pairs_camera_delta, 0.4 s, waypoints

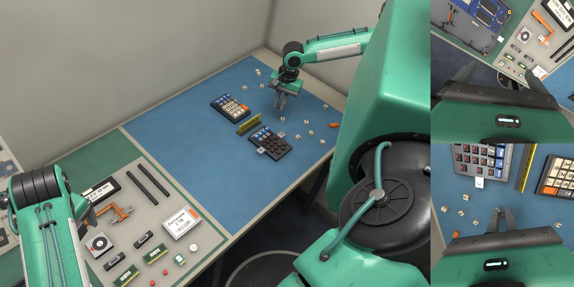R 236 -141 1267, -9 70 71, -88 -39 27, 15. L -289 210 703, -5 65 76, 39 -69 62, 110. Base. Camera 943, 6 -65 -76

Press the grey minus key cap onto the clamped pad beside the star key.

R: position x=-15 y=+51 z=-40 rotation rx=+2.4 ry=-31.3 rz=-36.0 grip=-15 | L: rotation rx=+0.1 ry=+0.0 rz=+0.0 | base forward=+0 left=+0 turn_left=+0.0
